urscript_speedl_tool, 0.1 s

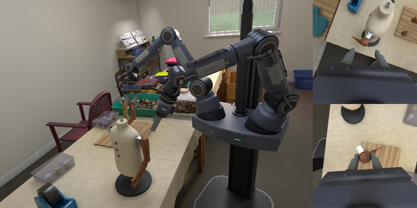R -214 517 1192, -11 90 -41, -99 -5 16, 37. L -51 422 740, -48 87 6, 13 0 99, 62. Base. Camera 816, -4 41 91, 99 11 0

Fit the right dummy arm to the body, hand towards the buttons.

speedl(in_tool([0.208, 0.062, 0.087, 0.09, -0.03, -0.21]), a=5) # right
rq_move(255) # right
speedl(in_tool([0.000, 0.000, 0.000, 0.00, 0.00, 0.00]), a=5) # left
rq_move(111) # left
set_base([0.000, 0.000, 0.00])
